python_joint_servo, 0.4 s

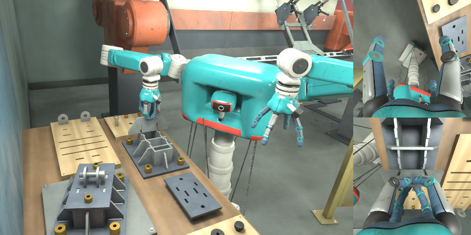R joints 86 65 -64 124 -77 94 -24, 367 -210 129, 0 -1 -100, 22 -98 1, 5, tips 0 -9 123, 9 0 122, 0 10 123, -10 0 123. L joints 110 76 -80 105 -63 98 40, 420 287 242, 0 0 -100, 98 -22 0, 126, tips 0 73 123, 73 0 123, 0 -73 123, -73 0 123. Torso joints 400. Base. Camera 1209 378 616, -79 -43 -43, -51 86 7
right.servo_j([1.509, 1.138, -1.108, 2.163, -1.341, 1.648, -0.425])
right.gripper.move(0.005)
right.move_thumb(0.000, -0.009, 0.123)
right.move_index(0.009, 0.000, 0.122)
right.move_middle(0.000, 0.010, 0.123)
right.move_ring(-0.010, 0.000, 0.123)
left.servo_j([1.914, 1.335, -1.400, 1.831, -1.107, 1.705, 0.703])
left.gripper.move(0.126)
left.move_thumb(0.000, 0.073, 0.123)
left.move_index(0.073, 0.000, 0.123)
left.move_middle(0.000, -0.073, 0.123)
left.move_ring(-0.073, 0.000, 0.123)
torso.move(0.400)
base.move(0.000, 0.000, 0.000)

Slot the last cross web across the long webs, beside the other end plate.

right.servo_j([1.458, 1.125, -1.136, 2.184, -1.408, 1.611, -0.415])
right.gripper.move(0.000)
right.move_thumb(0.000, 0.013, 0.107)
right.move_index(-0.020, 0.000, 0.098)
right.move_middle(-0.001, -0.022, 0.097)
right.move_ring(0.022, 0.000, 0.098)
left.servo_j([1.914, 1.336, -1.400, 1.832, -1.107, 1.705, 0.703])
